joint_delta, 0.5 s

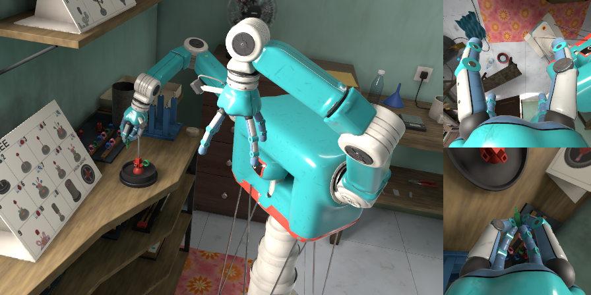R joints 64 108 -61 126 89 -68 93, 397 -453 921, 30 -8 -95, 56 -79 24, 1, tips 0 -6 123, 10 0 124, 0 9 124, -7 0 123. L joints 140 57 -91 70 -47 115 -41, 412 204 1260, 0 0 -100, 0 -100 0, 126, tips 0 73 123, 73 0 123, 0 -73 123, -73 0 123. Torso joints 354. Base. Camera 864 817 1679, -49 -72 -49, -85 51 10

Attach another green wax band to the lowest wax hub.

R499507522554596523923499t500504498i492500496m501492495r504500498
